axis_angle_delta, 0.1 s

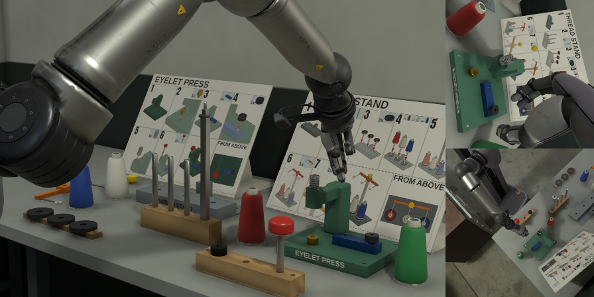R 560 -386 189, 10 -22 -97, 95 31 2, 34, tips 13 16 105, 20 63 106, 6 63 105, -8 34 55. Base. Camera -558 -675 461, 89 40 -20, 41 -91 1

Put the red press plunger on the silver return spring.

position: 0.1 0.2 0.0; rotation: -0.67 0.74 0.08 0.2; gripper: 3.4; thumb: 0.0 0.0 0.0; index: 0.0 0.0 0.0; middle: 0.0 0.0 0.0; ring: 0.0 0.0 0.0
base: -1.3 -1.1 0.1
